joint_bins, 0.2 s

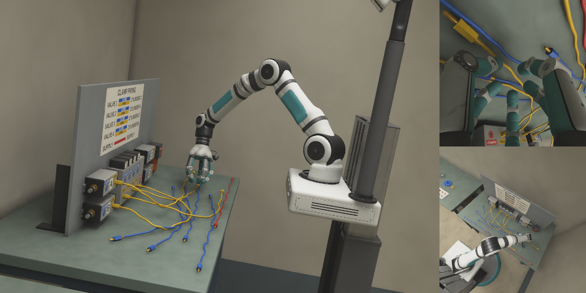R joints 35 42 93 18 61 -134, 526 -242 55, -4 35 -93, 3 94 35, 39, tips 0 -35 147, 24 -8 147, 14 19 147, -15 19 147, -23 -8 147. Torso joints 702. Base. Camera 285 1620 565, 9 -98 -19, -98 -12 15

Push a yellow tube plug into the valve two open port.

132 132 130 141 126 114 63 128 128 128 128 128 128 128 128 128 128 128 128 128 128 128 128 128 128 128
